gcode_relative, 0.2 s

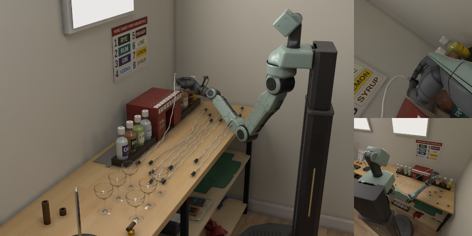R 692 -464 241, 99 14 9, 14 -99 1, 2, tips 23 41 129, 24 69 131, 8 54 75, -14 52 67. Base. Camera 155 2368 1125, 17 -91 -37, -98 -19 0

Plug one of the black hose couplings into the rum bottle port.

G91 G1 X-0.2 Y-0.9 Z-0.4 A0.3 B-0.6 C-0.1 S0.0
